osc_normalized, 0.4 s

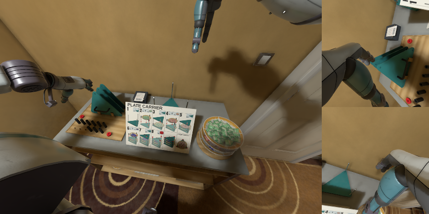R 598 70 590, 0 0 -100, 100 0 0, 119, tips 21 -14 152, 30 130 154, 6 130 155. L 384 637 329, 13 57 -81, -96 27 3, 119, tips 21 14 152, 30 -130 154, 6 -130 154. Base. Head 22 46. Camera 120 30 708, 65 26 -72, 37 -93 0

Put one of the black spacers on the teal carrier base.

[0.000, 0.000, 0.000, 0.000, 0.000, 0.000, -1.00, 0.000, 0.000, 0.000, 0.000, 0.000, 0.000, 0.000, 0.000, 0.000, -0.188, -0.044, -0.183, -0.055, -0.006, -0.033, -1.00, 0.000, 0.000, 0.000, 0.000, 0.000, 0.000, 0.000, 0.000, 0.000, 0.000, 0.000, 0.000, 0.000, 0.000]
